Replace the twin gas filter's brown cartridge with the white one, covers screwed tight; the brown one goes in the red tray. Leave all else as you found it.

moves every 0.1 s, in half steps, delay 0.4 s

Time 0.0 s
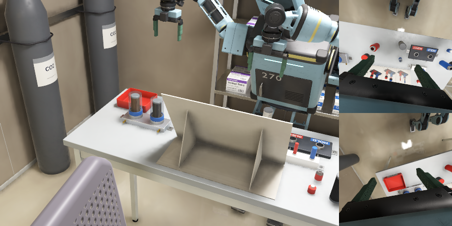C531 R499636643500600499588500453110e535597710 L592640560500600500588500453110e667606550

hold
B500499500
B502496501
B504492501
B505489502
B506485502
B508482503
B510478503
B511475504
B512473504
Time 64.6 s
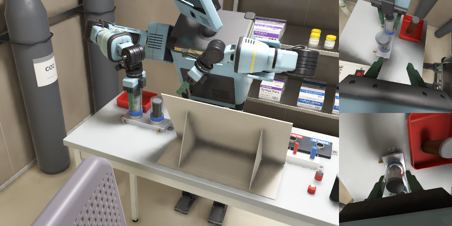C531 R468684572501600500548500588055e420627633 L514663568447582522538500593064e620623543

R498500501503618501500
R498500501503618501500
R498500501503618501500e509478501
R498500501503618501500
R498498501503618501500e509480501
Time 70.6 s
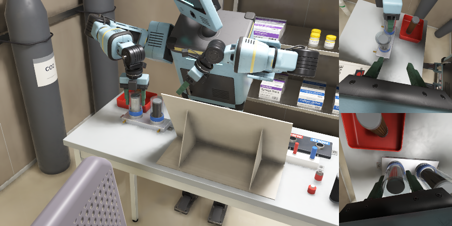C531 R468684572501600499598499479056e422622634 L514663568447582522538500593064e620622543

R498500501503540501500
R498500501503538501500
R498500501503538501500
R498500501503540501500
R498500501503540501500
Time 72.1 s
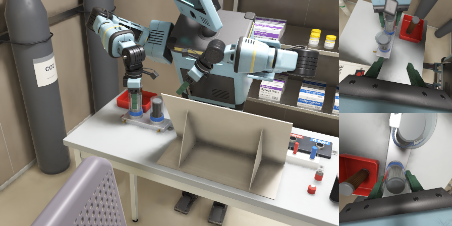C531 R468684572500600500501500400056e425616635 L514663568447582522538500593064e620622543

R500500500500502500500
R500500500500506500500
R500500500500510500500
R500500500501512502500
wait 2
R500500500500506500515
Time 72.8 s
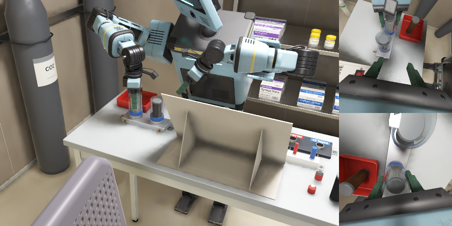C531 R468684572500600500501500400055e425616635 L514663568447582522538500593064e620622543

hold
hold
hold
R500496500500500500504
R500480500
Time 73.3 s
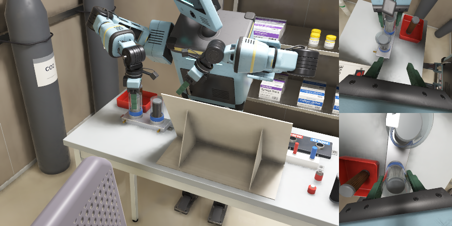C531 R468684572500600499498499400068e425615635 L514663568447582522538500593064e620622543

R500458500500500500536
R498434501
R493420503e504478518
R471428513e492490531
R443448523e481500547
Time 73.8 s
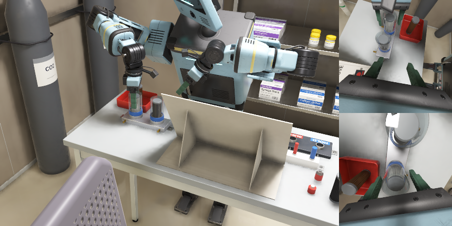C531 R468680572500600499497499400088e426613636 L514663568447582522538500593064e620622543

R421472534e472514557
R411488537e469524561
R428498531e475524548
R452500520
R476500509
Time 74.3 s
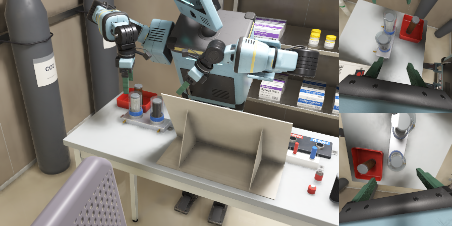C531 R459664575500600499497499400110e424611643 L514663568447582522538500592064e620622543

hold
hold
hold
hold
hold
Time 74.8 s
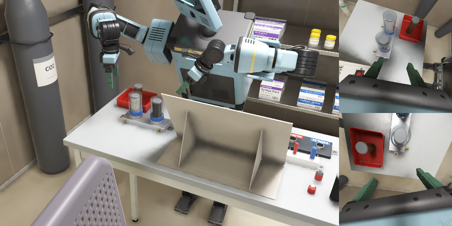C531 R445663581500600499497499400110e418616654 L514663568447582522538500593064e620622543

hold
hold
hold
hold
hold
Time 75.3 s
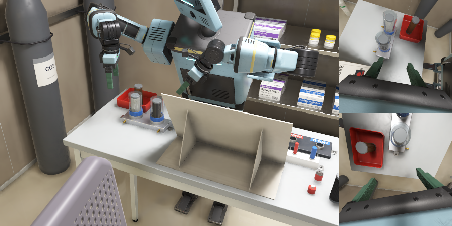C531 R445663581500600499497499400110e418615654 L514663568447582522538500593064e620623543

hold
hold
hold
hold
hold
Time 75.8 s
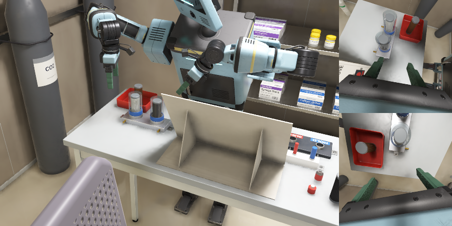C531 R445663581500600499497499400110e418615654 L514663568447582522538500593064e620623543

done
